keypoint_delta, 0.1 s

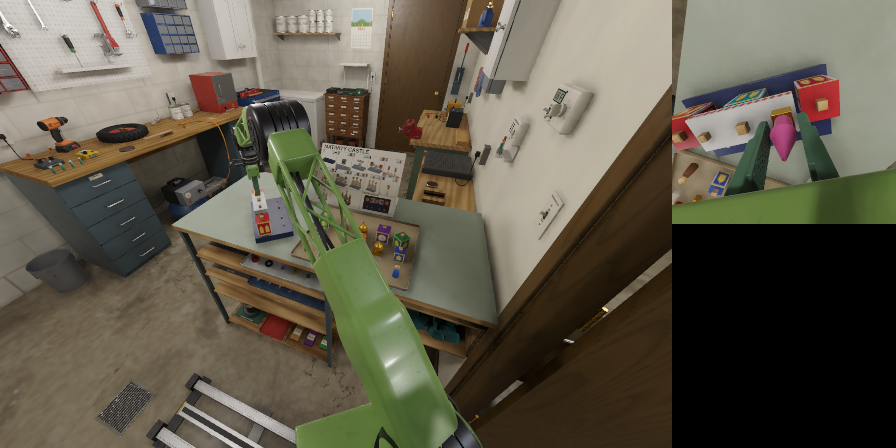R -359 555 960, -1 100 1, -34 -2 94, 34. Base. Head -14 38. Camera 691, 0 61 79, 100 0 0

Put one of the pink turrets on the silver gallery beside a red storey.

R500500500502500495498499506 B500500500 E500500
